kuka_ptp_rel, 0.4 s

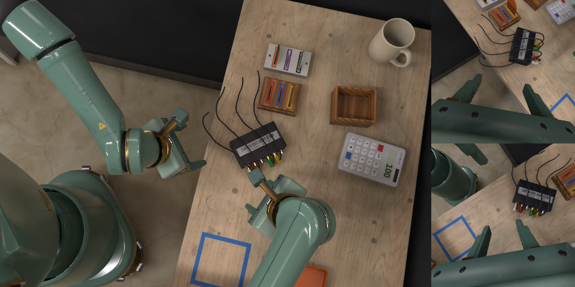R joints 115 47 -103 74 150 -99 120, 591 -268 126, -7 37 -93, 91 40 10, 50. L joints 132 -8 -115 92 107 -76 120, 524 -97 123, 51 -3 -86, -6 -100 0, 83. Torso joints 224. Camera 478 -286 946, 11 19 -97, 85 -52 -1

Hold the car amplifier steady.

R: PTP_REL {A1 -6.81, A2 -7.03, A3 2.63, A4 -14.99, A5 -0.19, A6 4.63, A7 5.16}
L: PTP_REL {A1 -6.75, A2 -5.79, A3 -3.00, A4 -9.07, A5 -12.11, A6 1.32, A7 2.07}
SET_torso({t1 -0.8})
